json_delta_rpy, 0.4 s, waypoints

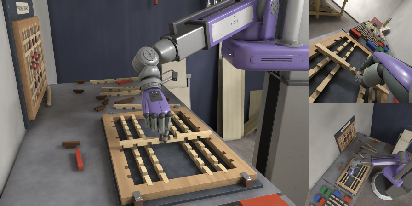R 407 502 853, -5 3 -100, -29 96 4, 0, tips 16 40 121, 16 63 122, 7 33 75, -8 29 68, -17 31 60. Base. Camera 399 1187 1202, 5 -94 -34, -100 -5 0

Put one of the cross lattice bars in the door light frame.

{"arm": {"position": {"x": 0.1, "y": -0.9, "z": -4.6}, "rotation": {"roll": 0.8, "pitch": 0.3, "yaw": -0.1}, "grip": 0.01, "thumb": {"thumb_x": -0.1, "thumb_y": 5.9, "thumb_z": -2.3}, "index": {"index_x": 0.7, "index_y": -5.1, "index_z": -0.9}, "middle": {"middle_x": 0.0, "middle_y": -0.1, "middle_z": -0.3}, "ring": {"ring_x": -0.3, "ring_y": -0.2, "ring_z": -1.0}, "little": {"little_x": 0.6, "little_y": 0.3, "little_z": 1.3}}}
